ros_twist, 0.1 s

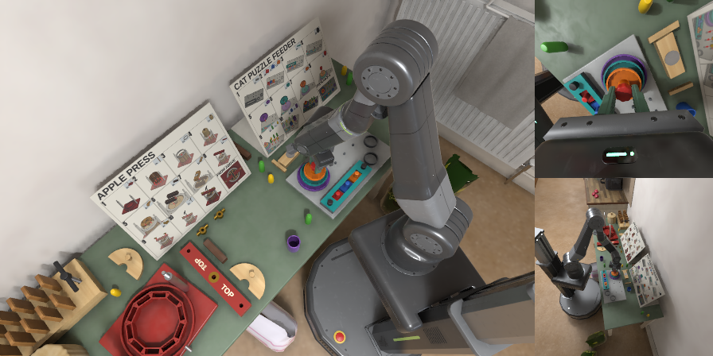R 406 121 98, 0 0 -100, 100 -2 0, 28. Base. Camera -38 448 1068, 43 -15 -89, -39 -92 -3

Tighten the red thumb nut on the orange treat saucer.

twist: {linear: {x: 0.000, y: 0.000, z: 0.000}, angular: {x: 0.00, y: 0.00, z: -2.03}}
gripper: {position: 0.000}
cmd_vel: {linear: {x: 0.000, y: 0.000}, angular: {z: 0.00}}
